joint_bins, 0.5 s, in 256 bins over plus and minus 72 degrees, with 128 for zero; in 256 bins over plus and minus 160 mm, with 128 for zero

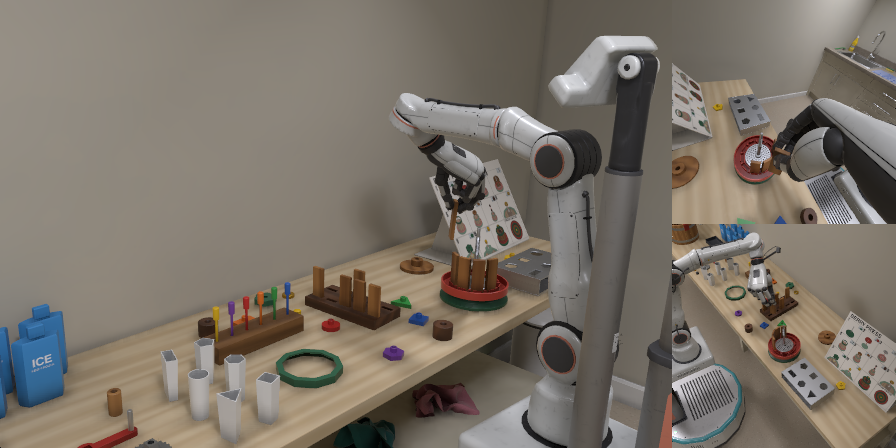R joints 3 5 86 -82 121 91, 539 -194 290, 27 -23 -94, -66 -75 -1, 3, tips 21 54 176, 33 79 178, 8 79 177, -15 61 79, -31 59 72. Torso joints 320. Base. Camera -536 1112 734, 73 -62 -29, -64 -77 2

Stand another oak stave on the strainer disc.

149 136 121 123 137 130 0 128 128 128 128 128 128 128 128 128 128 128 128 128 128 128 128 128 128 128
